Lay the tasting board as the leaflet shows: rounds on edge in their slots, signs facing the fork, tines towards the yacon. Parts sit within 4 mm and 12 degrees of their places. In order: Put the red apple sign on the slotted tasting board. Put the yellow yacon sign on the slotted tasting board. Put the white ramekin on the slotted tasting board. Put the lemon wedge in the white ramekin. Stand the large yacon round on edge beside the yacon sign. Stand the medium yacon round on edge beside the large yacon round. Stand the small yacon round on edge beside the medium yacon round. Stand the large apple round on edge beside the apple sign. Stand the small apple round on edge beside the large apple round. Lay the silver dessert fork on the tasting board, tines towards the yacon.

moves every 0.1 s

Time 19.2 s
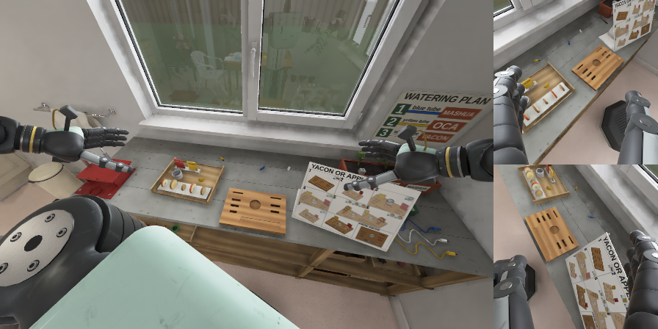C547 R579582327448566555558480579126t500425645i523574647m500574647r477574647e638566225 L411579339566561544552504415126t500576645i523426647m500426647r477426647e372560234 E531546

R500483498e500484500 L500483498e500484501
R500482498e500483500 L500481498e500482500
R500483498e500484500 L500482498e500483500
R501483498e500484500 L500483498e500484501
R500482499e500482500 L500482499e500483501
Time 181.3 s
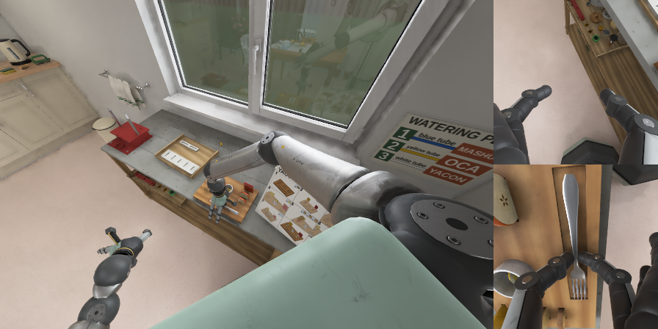C551 R469705347501600504454504411002t500489645i523592637m500509647r477592638e523583333 L392671295461574554581500559062t500541645i523398629m500461647r477398629e408621173 E475550

hold
R500499500
hold
R500499500
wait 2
Rt500503499i500499501m500495498
Rt500501500i500500501m500498500
Rt500499500i500500499m500501500
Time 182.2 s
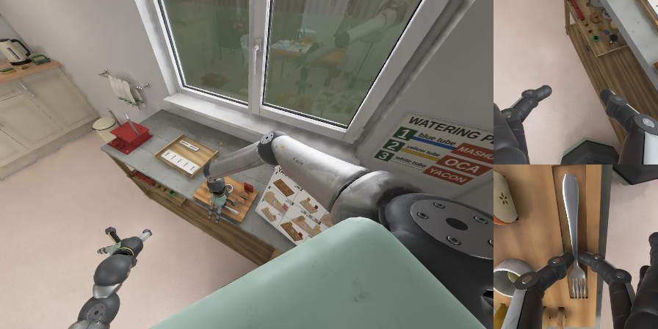C551 R469705347501600504454504411002t500489645i523592638m500509647r477592638e523583333 L392671295461574554581500559062t500541645i523398629m500461647r477398629e408621173 E475550

Ri500500499
Rt500499500i500500499m500501500
Rt500499500m500501500
Rt500496500m500503500
Rt500495500i500504498m500505500r500504497
Rt500495500i500506496m500506500r500507495
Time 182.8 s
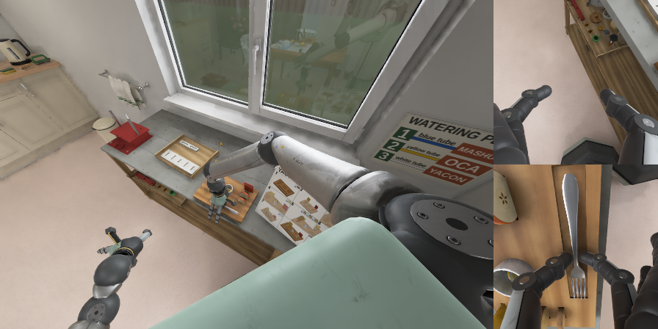C551 R469705347501600504454504411008t500486645i523594636m500512646r477593637e523583333 L392671295461574554581500559062t500541645i523398629m500461647r477398629e408621173 E475550

Rt500495500i500506496m500506500r500508493
Rt500495500i500507495m500506500r500507494
Rt500495500
R502497500t500493501i500503497m500506501
R503482499502500500500t500490501i500501499m500509501
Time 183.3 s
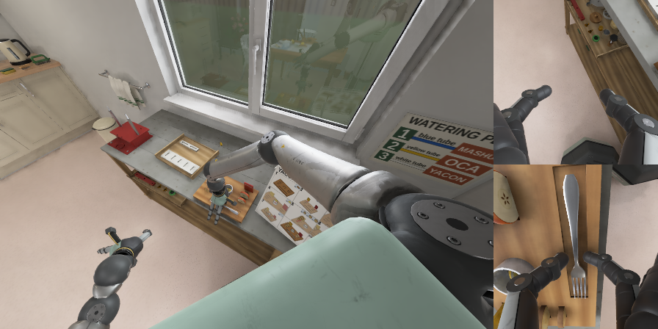C551 R469703347501600504454504412020t500481645i523601630m500518646r477598633e523583333 L392671295461574554581500559062t500541645i523398629m500461647r477398629e408621173 E475550

R504465497505500500500t500491500m500509500
R510456493511500501500t500491500m500508500
R515456488515500501500t500491500m500508500
R517456487518500501500t500490500m500510500r500504496e511472510
R517458488518500501500t500489500m500511500
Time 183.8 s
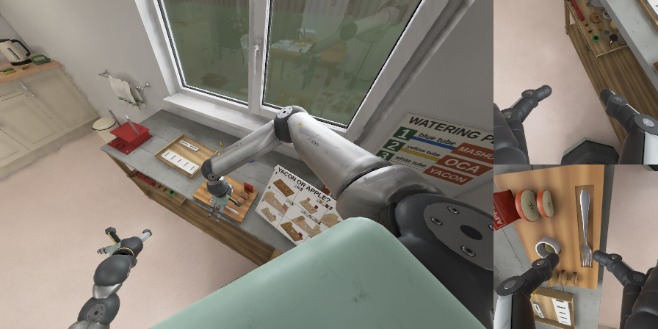C551 R475680343499596529453525415046t500468645i523602629m500531646r477598633e532568341 L392671295461574555581500559062t500541645i523398629m500461647r477398629e407621173 E475550

R514465489515500500500t500488500m500512500
R511473492512500500500t500487500m500512500
R506485496507500500500t500490500m500509500
Rr500504496
hold
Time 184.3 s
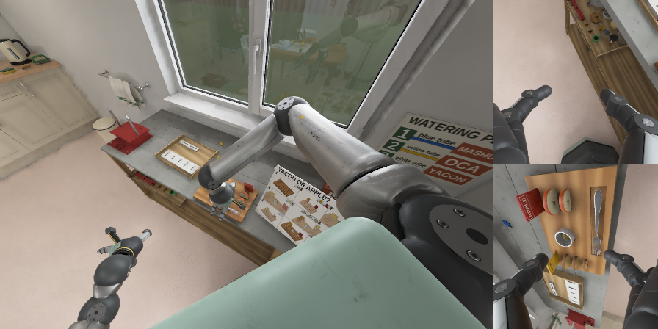C551 R479670341498591542453537420072t500454645i523602629m500544647r477598633e531562342 L392671295461574554581500559062t500541645i523398629m500461647r477398629e408621174 E475550

Rr500506494
hold
hold
R502499498r500504496
hold
R501500499
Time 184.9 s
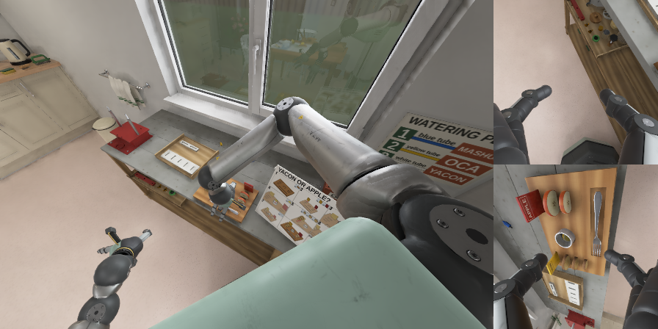C551 R479670340499591542453537420074t500454645i523602629m500545646r477599633e531563341 L392671295461574554581500559062t500541645i523398629m500461647r477398629e408621174 E475550

hold
hold
Rr500504496
hold
hold
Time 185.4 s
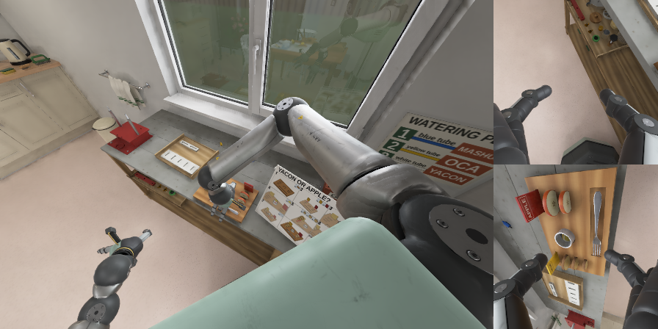C551 R479671340499591542453537420074t500454645i523602629m500545646r477598633e531563341 L392671295461574554581500559062t500541645i523398629m500461647r477398629e408621173 E475550

hold
Rr500504496
